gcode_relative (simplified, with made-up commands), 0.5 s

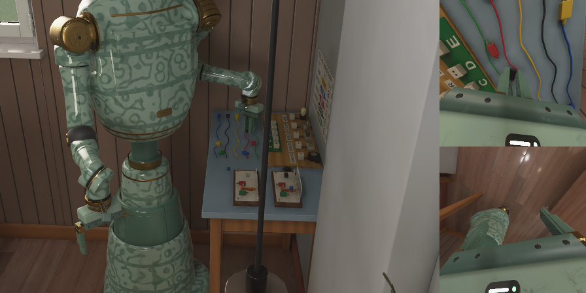R 371 -360 62, 0 0 -100, 0 -100 0, 110. L 48 466 43, 1 0 -100, -97 -25 -1, 14. Base. Camera 1459 -831 972, -69 56 -47, 62 78 2

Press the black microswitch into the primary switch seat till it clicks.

T2 G91 G1 X33.2 Y-30.1 Z2.7 A-0.2 B0.1 C-20.3 S0.0
